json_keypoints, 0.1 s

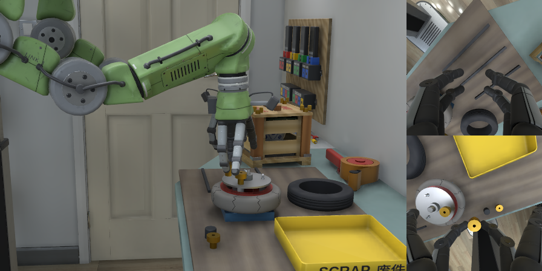R 453 -110 162, 7 -1 -100, -36 -93 -2, 126, tips 19 -99 131, 18 104 128, -18 18 148, -18 -19 148. L 489 225 119, -1 0 -100, 71 70 0, 39, tips 18 28 147, 18 -27 146, -18 -27 147, -18 27 146. Base. Camera 275 -1089 442, 11 97 -22, 99 -11 1
{"right": {"points": [444.7, -108.5, 282.0, 479.3, -41.6, 163.5, 426.7, -177.8, 161.1], "thumb": [18.8, -98.8, 130.8], "index": [18.4, 103.9, 127.9], "middle": [-18.4, 18.2, 148.5], "ring": [-18.4, -18.6, 148.2]}, "left": {"points": [489.1, 225.3, 239.5, 509.5, 246.0, 119.4, 467.5, 204.8, 119.6], "thumb": [18.3, 27.7, 146.9], "index": [18.4, -27.2, 146.5], "middle": [-18.4, -26.8, 146.5], "ring": [-18.4, 27.3, 146.5]}, "base": [0.0, 0.0, 0.000]}

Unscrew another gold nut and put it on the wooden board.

{"right": {"points": [427.8, -163.5, 280.5, 488.1, -120.8, 161.0, 378.4, -217.4, 160.5], "thumb": [18.8, -99.0, 130.6], "index": [18.4, 105.0, 126.9], "middle": [-18.4, 9.8, 146.0], "ring": [-18.4, -9.7, 146.0]}, "left": {"points": [489.1, 225.6, 239.4, 509.6, 246.4, 119.4, 467.4, 205.1, 119.5], "thumb": [18.3, 27.8, 147.1], "index": [18.4, -27.7, 146.2], "middle": [-18.4, -27.9, 146.1], "ring": [-18.4, 27.7, 146.5]}, "base": [0.1, 0.2, 0.000]}
